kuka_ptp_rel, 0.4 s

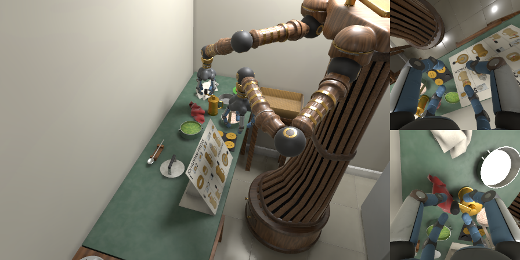R joints -32 92 120 101 -86 -60 155, 646 -355 172, 0 0 -100, -71 71 0, 59, tips 0 -40 179, 40 0 179, 0 39 179, -39 0 179. L joints 56 76 -95 135 77 -97 -11, 482 183 310, 0 0 -100, 0 100 0, 80, tips 0 50 179, 50 0 179, 0 -49 179, -49 0 179. Torso joints 512. Base. Camera 685 1341 1246, 1 -76 -65, -100 -3 1

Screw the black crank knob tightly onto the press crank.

R: PTP_REL {A1 -1.87, A2 5.34, A3 -4.39, A4 3.78, A5 -4.97, A6 -3.20, A7 0.49}
R: GRIP(59.7)
L: PTP_REL {A1 0.01, A2 0.03, A3 0.06, A4 0.04, A5 0.06, A6 -0.03, A7 0.03}
L: GRIP(79.5)
